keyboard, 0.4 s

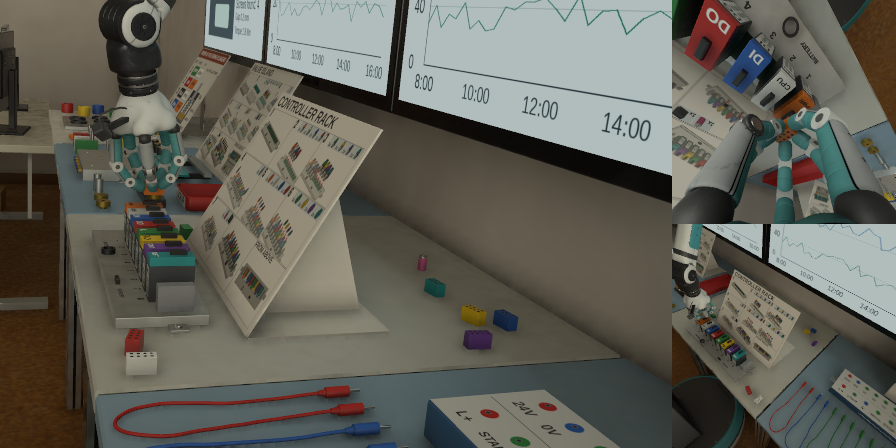R -270 267 1266, 12 97 22, -22 -19 96, 17, tips 0 -10 145, 18 -5 145, 11 15 145, -11 18 145, -14 -8 143. Base. Camera 1160, 2 24 97, 100 -9 0

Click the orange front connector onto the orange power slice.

> f10 w3 k2 e2 l2 x15
